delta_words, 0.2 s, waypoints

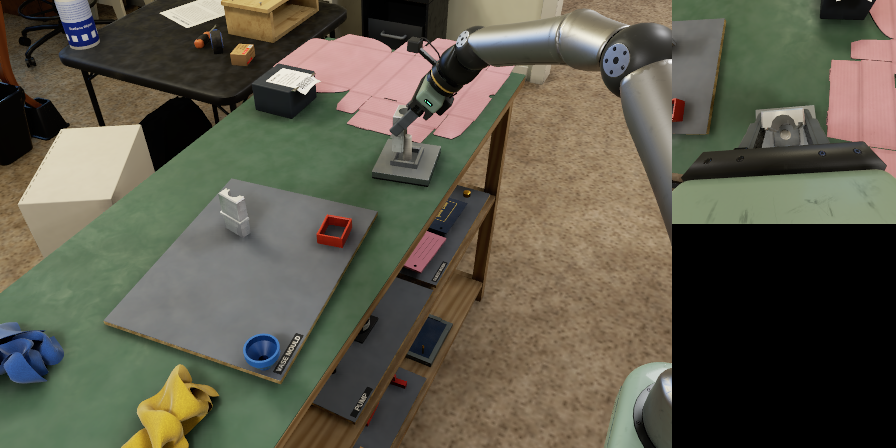R 99 673 1104, -59 78 19, 32 1 95, 50. Camera 778, -3 65 76, 100 5 0

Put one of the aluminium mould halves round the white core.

R right 4 down 7 near 3 tipaway 0 close 10
